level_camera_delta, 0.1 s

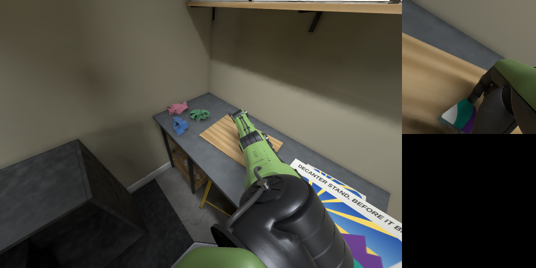R 298 661 660, 0 100 -1, 88 1 47, 35, tips 15 13 124, 15 81 126, 6 44 74, -10 40 67. Base. Head -40 45. Camera 690, 0 71 71, 100 0 0

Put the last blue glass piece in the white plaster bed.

R501499500501500500501t500500500i499500500m499500500r500500500 B500500500 E501500
